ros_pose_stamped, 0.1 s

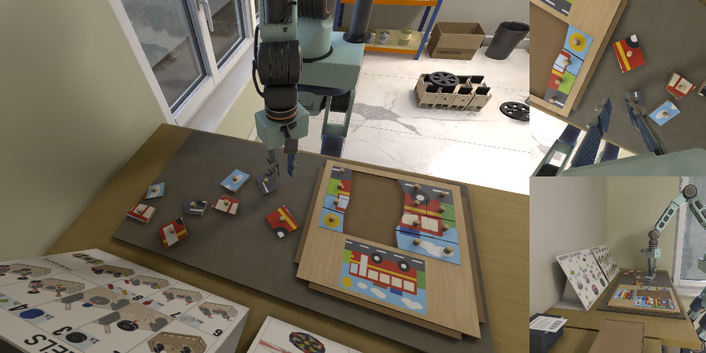R 447 35 90, 1 1 -100, 69 -73 0, 31. Base. Camera 825 151 576, -57 -25 -78, -32 94 -7
pose: {position: {x: 0.4470, y: 0.0353, z: 0.0898}, orientation: {x: -0.929, y: -0.370, z: -0.006, w: 0.005}}
gripper: {position: 0.0307}
base: {forward: 0.0000, left: 0.0000, turn_left: 0.000}

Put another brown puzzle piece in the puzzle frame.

pose: {position: {x: 0.4454, y: 0.0006, z: 0.0857}, orientation: {x: -0.899, y: -0.438, z: -0.005, w: 0.003}}
